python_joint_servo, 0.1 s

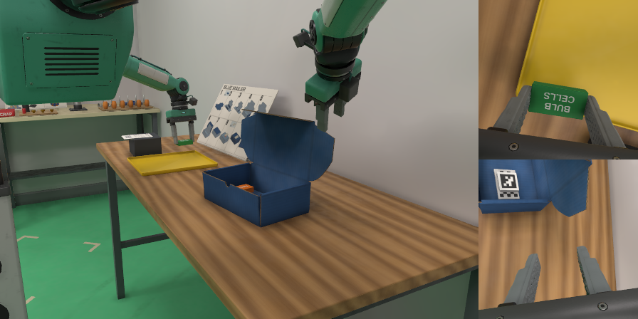R joints 107 74 -123 129 73 -37 -38, 511 -262 271, 43 43 -79, 87 4 49, 44. L joints 61 60 -81 54 101 -70 -101, 600 606 66, 0 -20 -98, -100 0 0, 61. Torso joints 756. Base. Camera -101 -846 392, 54 81 -25, 83 -55 0
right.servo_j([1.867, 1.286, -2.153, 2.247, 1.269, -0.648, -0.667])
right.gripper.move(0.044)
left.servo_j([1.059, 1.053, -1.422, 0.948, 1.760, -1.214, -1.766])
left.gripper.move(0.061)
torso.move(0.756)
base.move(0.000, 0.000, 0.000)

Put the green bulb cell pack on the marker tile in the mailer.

right.servo_j([1.867, 1.287, -2.153, 2.247, 1.269, -0.647, -0.667])
left.servo_j([1.054, 1.074, -1.423, 1.007, 1.751, -1.197, -1.693])
left.gripper.move(0.051)
